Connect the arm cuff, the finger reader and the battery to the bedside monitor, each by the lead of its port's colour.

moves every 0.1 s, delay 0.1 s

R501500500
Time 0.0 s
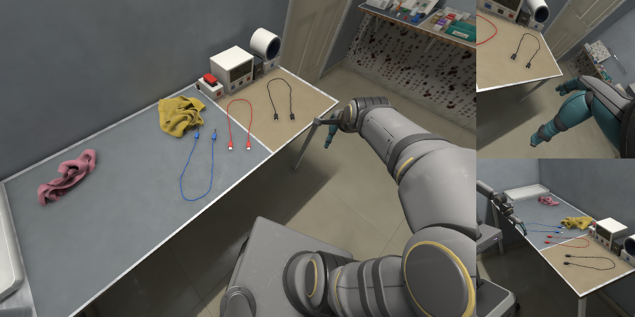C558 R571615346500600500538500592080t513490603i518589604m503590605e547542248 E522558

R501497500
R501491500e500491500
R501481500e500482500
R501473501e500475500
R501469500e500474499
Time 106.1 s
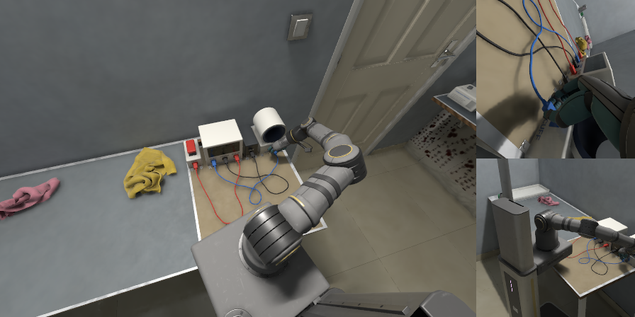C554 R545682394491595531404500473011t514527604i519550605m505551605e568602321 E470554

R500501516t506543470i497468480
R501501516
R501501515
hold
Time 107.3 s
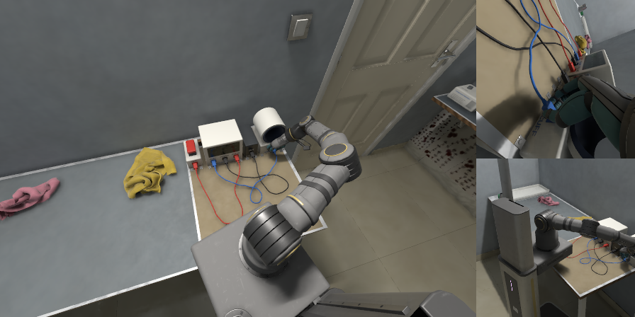C554 R544682397491595531404500473012t514527604i517551606m504551606e567603323 E470554

Rt501506498i501495499m501497499
Rt501501499i499501500m501501500
Rt501500499i499502500m500502500
Rt501499500i500502500m500502500
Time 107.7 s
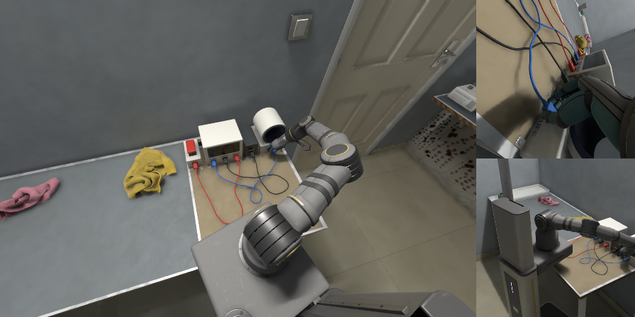C554 R544682396491595531404500473015t514525604i519552606m504553606e567602322 E470554

Rt500498500i500502500m500502500
Rt500495500i500505499m500505499
Rt499494500i499507499m500507499
R499499500t499495501i499505500m500505500
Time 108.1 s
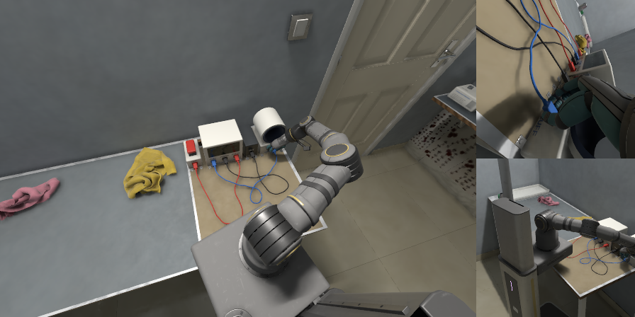C554 R544682396492595531404500473021t515522604i519556606m504556605e567602322 E470554

Rt499498501i499503500
Rm499500500
Rt499500500
hold
Rt499500500
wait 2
R500498500
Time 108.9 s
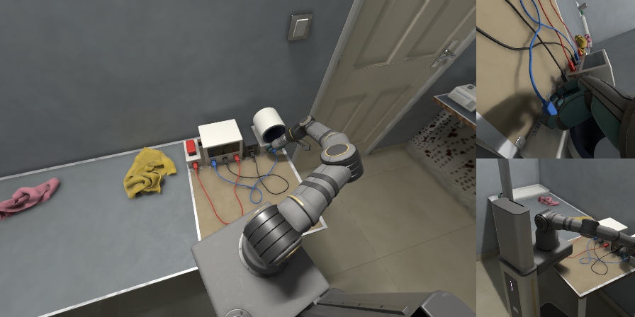C554 R544682396492595531404500473029t513519605i518560605m503560605e567602322 E470554

R500494499
R501487497
R501480494500501500500t500497500i500503500m500503500
R502471490500503500500t500496500i500504500m500505500
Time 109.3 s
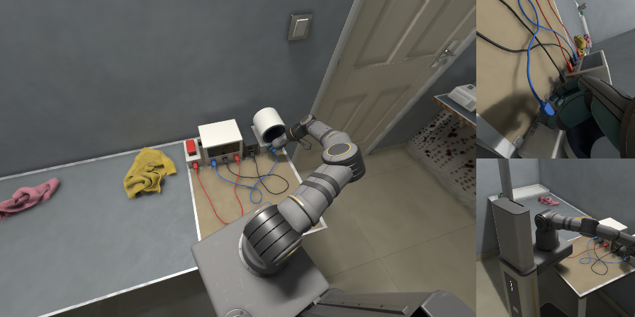C554 R544680396492595531404500473029t513519605i518560605m503560605e568601321 E470554

R503462488500507500500t500497500i500502500m500503500
R504453485500512500500t500493500i500506500m500506500
R503448483499517500500t500498500i500502500m500502500
R503449483499519500500t500493500i500507500m500507500
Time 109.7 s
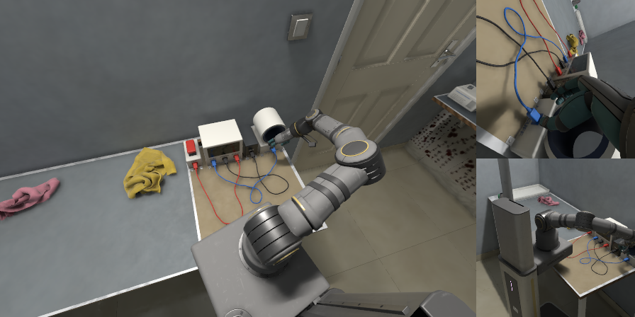C554 R545666391495594532401501483039t513514605i518565605m503565605e570590314 E470554

R503454485500519500500t500499500i500502500m500501500
R502465489500515501500t500493500i499507500m500506500
R501476493500510501500t500489500i499510500m500510500
R500488497500505500500t500484500i500515500m500515500
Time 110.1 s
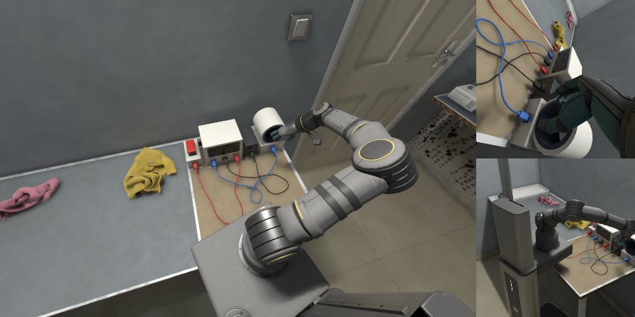C554 R547650387502595533400501505049t512509605i518570605m503570605e569575302 E470554

R500495499t500482499i500516499m500518500
R500499500500501500500i500512499
hold
hold
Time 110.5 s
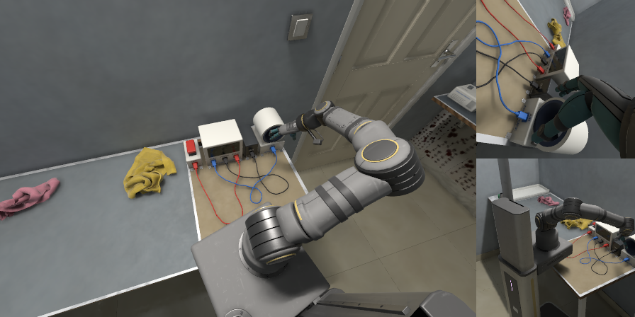C554 R547648386503595532400501508080t512491604i518589604m503589606e568572300 E470554

hold
R499500500
hold
hold
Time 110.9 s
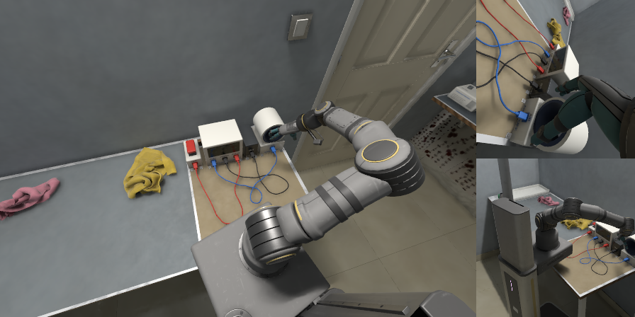C554 R547649386503595532400500508080t512489603i518587605m503590605e568572300 E470554

hold
hold
hold
hold
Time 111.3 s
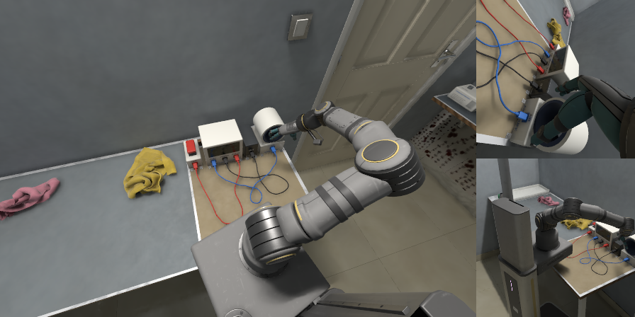C554 R547649386503595532400500508080t512489603i518587605m503590605e568572300 E470554

done
